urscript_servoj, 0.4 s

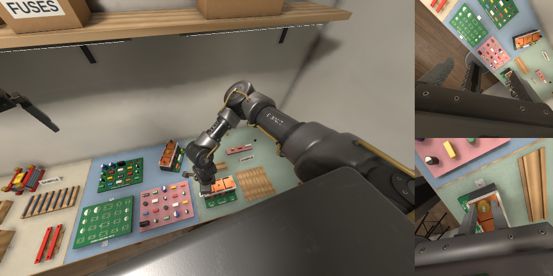R joints 80 5 -128 113 -58 -24 -60, 339 -95 100, 0 0 -100, 97 -26 0, 28. L joints 152 36 -129 120 -70 42 -166, 421 290 559, 0 0 -100, 50 -87 0, 110. Torso joints 926. Base. Head -20 52. Camera 121 -26 795, 58 -21 -79, -34 -94 0
servoj([1.3941, 0.0890, -2.2272, 1.9797, -1.0067, -0.4184, -1.0470]) # right
rq_move(191) # right
servoj([2.6512, 0.6347, -2.2496, 2.0954, -1.2133, 0.7362, -2.8912]) # left
rq_move(0) # left
set_torso([0.926])
set_base([0.000, 0.000, 0.0000])
set_head([-0.3503, 0.9077])

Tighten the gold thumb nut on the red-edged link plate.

servoj([1.3727, 0.1064, -2.1944, 1.9758, -1.0382, -0.4246, -1.8817]) # right
rq_move(255) # right
set_base([0.000, 0.000, 0.0002])
